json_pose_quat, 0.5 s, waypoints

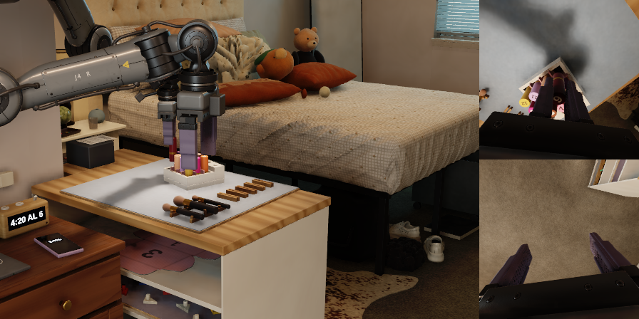R 500 7 1118, 0 0 -100, 0 100 0, 94. L 131 778 939, 0 -1 -100, -15 99 -1, 22. Base. Camera 928 -1193 1460, -27 93 -27, 96 28 0
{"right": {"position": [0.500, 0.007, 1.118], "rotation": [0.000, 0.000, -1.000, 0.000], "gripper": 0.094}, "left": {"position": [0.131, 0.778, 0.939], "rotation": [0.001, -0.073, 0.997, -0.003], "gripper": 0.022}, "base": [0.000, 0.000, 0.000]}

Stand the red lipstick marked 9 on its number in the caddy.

{"left": {"position": [0.131, 0.778, 0.896], "rotation": [0.001, -0.074, 0.997, -0.002], "gripper": 0.014}}
